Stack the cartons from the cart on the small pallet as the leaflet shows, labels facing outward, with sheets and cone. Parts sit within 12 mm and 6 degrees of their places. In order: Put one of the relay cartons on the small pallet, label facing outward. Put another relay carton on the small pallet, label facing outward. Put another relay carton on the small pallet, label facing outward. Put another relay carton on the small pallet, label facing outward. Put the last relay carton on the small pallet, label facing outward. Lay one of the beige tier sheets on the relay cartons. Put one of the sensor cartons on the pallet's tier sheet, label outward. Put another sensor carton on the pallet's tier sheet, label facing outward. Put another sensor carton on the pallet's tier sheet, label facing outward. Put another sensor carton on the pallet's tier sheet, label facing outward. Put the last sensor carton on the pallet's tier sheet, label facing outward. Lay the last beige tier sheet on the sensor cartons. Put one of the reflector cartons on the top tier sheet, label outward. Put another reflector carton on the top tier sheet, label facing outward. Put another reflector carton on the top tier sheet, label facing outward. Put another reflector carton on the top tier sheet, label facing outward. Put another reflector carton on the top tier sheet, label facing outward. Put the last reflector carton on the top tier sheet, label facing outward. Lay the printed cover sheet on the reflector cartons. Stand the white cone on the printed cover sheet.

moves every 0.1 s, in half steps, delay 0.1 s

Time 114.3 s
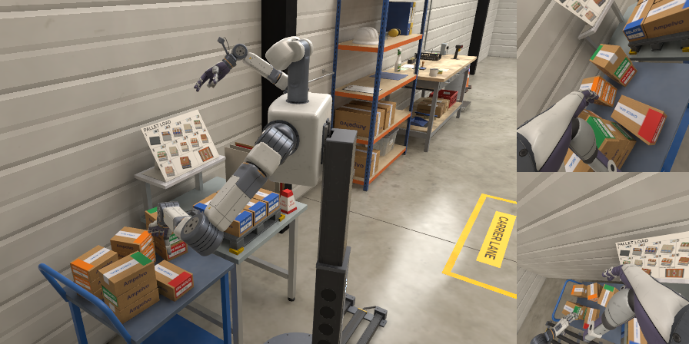C524 R439607723467546418424539552096t515488623i524605624m506606625r490540566l478539560e544620745 L405737598490599493544498410096t515528614i521379614m504378616r488378612l472384594e458668509

R454494521399544489500
R456498537392546485500
R458502554387546482500
R460508572380548481500
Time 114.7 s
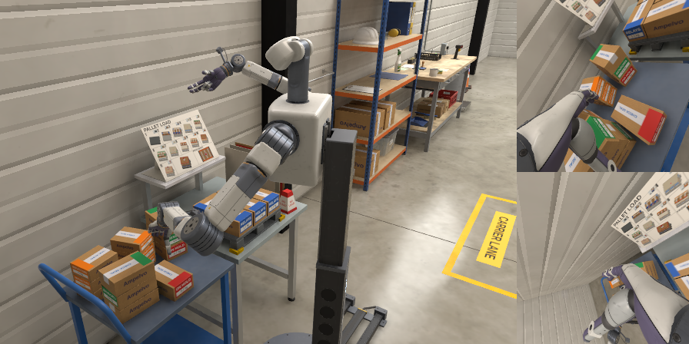C524 R429603728442489419443576531096t515488623i524605624m506606625r490540566l478539560e546623745 L405737598490599493544498410096t515528614i521379614m504378616r488378612l472384594e458668509

R464520588377550478500
R471534604373550478500
R480550617370552479500
R490566627366554481500
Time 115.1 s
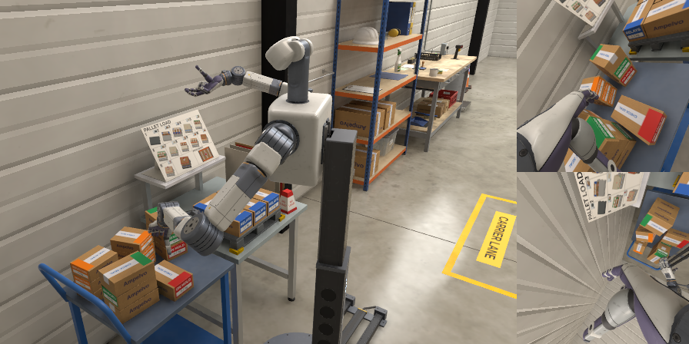C524 R421606748418450472456586475096t515488623i524605624m506606625r490540566l478539560e549626745 L405737598490599493544498410096t515528614i521379614m504378616r488378612l472384594e458668509

R502584635364556485500
R515602640361558490500
R529618640359562496500
R542636638356568501500
